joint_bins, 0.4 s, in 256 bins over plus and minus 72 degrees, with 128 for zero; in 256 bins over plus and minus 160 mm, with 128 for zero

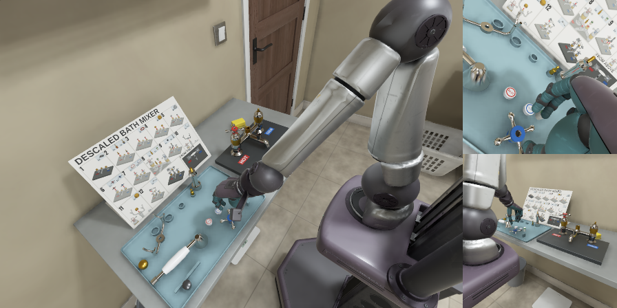R joints -7 17 39 127 -81 29 102, 394 239 909, 0 0 -100, 98 18 0, 37, tips 15 21 124, 24 73 126, 6 73 125, -10 40 66, -21 40 59. Torso joints 632. Base. Camera 121 470 1504, 50 -50 -71, -76 -65 -9

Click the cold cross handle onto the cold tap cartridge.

122 140 122 131 99 131 156 99 128 128 128 128 128 128 128 128 128 128 128 128 128 128 128 128 128 128 128
